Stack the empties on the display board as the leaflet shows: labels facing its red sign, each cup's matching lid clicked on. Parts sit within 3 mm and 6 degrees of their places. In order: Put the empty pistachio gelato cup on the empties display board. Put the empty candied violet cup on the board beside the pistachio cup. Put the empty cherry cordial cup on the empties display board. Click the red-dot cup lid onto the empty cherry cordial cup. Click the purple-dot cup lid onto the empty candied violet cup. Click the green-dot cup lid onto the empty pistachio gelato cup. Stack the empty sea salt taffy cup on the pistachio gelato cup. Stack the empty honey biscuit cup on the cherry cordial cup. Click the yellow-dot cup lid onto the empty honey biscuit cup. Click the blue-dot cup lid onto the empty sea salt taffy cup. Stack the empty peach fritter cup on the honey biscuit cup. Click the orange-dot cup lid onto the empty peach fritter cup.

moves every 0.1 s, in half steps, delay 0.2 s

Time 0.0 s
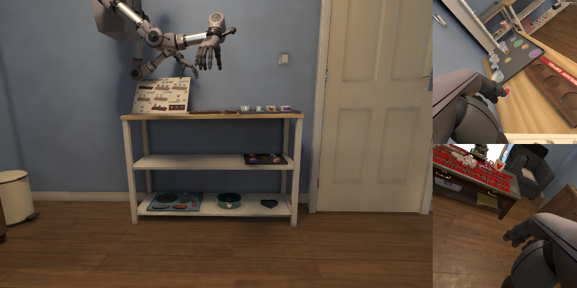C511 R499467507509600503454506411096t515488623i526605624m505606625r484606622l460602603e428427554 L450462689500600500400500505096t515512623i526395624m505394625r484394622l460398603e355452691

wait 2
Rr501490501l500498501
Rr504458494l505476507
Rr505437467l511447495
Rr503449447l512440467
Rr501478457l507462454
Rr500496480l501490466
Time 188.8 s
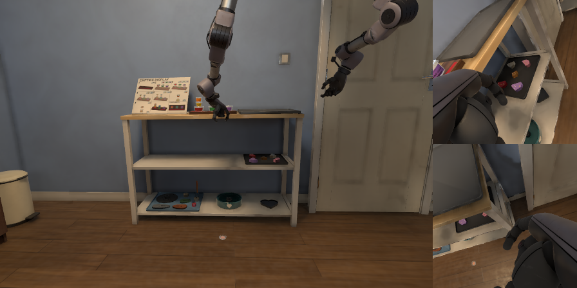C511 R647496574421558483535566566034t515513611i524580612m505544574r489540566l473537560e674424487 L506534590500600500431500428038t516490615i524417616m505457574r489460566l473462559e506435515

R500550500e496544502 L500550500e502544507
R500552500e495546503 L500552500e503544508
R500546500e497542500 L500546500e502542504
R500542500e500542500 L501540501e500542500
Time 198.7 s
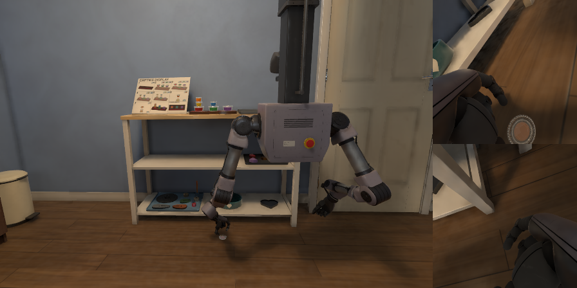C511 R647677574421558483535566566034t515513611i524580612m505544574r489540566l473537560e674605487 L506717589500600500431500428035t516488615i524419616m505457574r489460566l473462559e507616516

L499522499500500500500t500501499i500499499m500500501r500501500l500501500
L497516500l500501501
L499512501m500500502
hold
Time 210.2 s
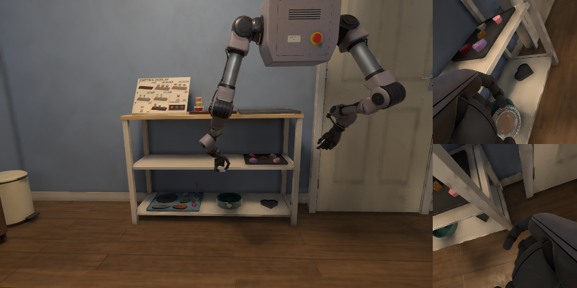C511 R646570574420558483535566566034t515513611i524580612m505544574r489540566l473537560e674498487 L506610589500600500431500428026t515481609i523425610m505455562r488458556l472460551e507510515

R500454500e503456500 L500454500e497458497
R500460500e500458500 L500458500e499458501
R500460500e500458500 L499458501e500458503
R500458500e500458500 L500458500e499458501
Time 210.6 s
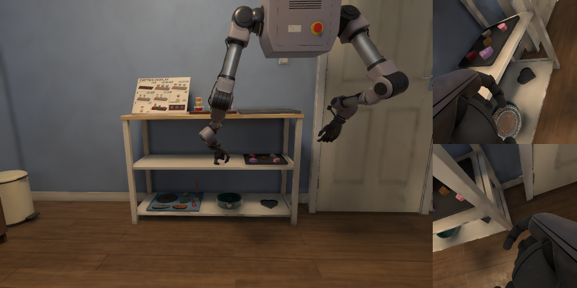C511 R647559574421558483535566566034t515513611i524580612m505544574r489540566l473537560e675489487 L506599589499600500431499428027t516481609i523425610m505455562r488457556l472460551e507500514

R500456500e500458500 L500456500e500458500
R500456500e501458499 L500456500e499458499
R500458500e500458500 L500458500e499460501
R500458500e500458500 L500458500e500458500
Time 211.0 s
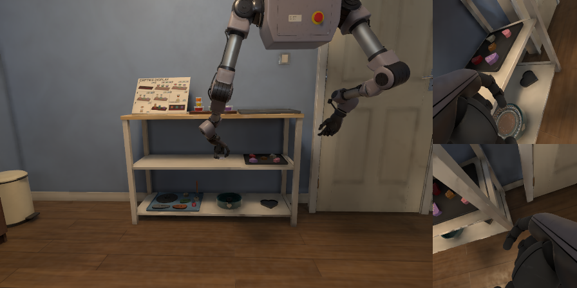C511 R647550574421558483535566566034t515513611i524580612m505544574r489540566l473537560e675479487 L506590589499600500431499428027t517481609i523425610m505455562r488457556l472460551e506491514

R500460500e500460500 L501460501e500460503
R500460500e500460500 L501460501e500460503
R500460500e500458500 L500460500e499458501
R500456500e500458500 L500458500e500458500
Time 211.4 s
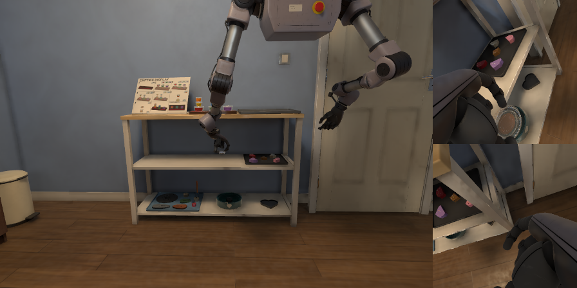C511 R647541574421558483535566566034t515513611i524580612m505544574r489540566l473537560e675470487 L506581589499600500431499428027t517481609i523425610m505455562r488457556l472460551e506482514

R500458500e500458500 L500458500e499458501
R500462500e500460500 L500460500e499460501
R499460501e500460500 L500458500e500458500
R500460500e500460500 L499460499e499458501
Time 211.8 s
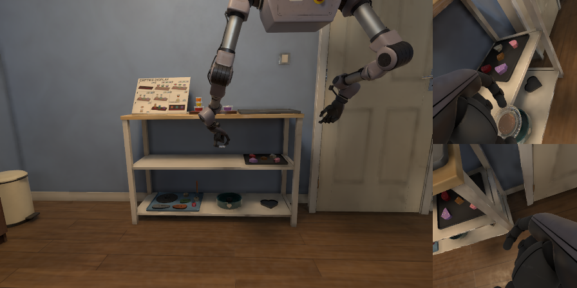C511 R647532574421558483535566566034t515513611i524580612m505544574r489540566l473537560e675461487 L506572589499600500431499428027t517481609i523425610m505455562r488457556l472460551e507473514

R500458500e500458500 L501458499e499458501
R500458500e500456500 L500458500e500458503
R500454500e501456499 L500456500e500458500
R500458500e501458499 L500458500e499458501
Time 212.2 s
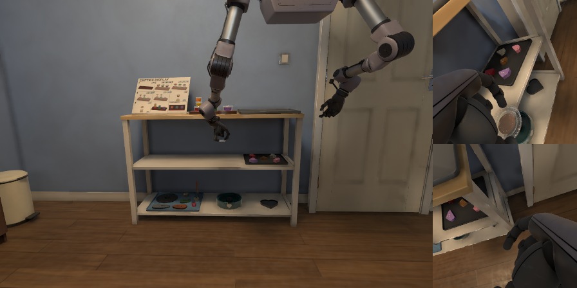C511 R647523574421558483535566566034t515513611i524580612m505544574r489540566l473537560e675452487 L506563589500600500431500428027t517481609i523425610m505455562r488457556l472460551e506464514

R500458500e500458500 L500458500e500458503
R500464500e496460502 L500464500e502460507
R500470500e493462502 L500470500e502460510
R500482500e496476502 L500482500e501474508
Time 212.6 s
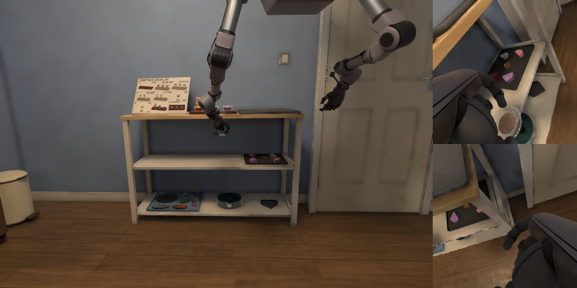C511 R647514574421558483535566566034t515513611i524580612m505544574r489540566l473537560e675443487 L506554589500600500431499428027t517481609i523425610m505455562r488457556l472460551e507455514

R500488500e499488501 L500488500e500488503
R500496500 Lt501486496
hold
hold
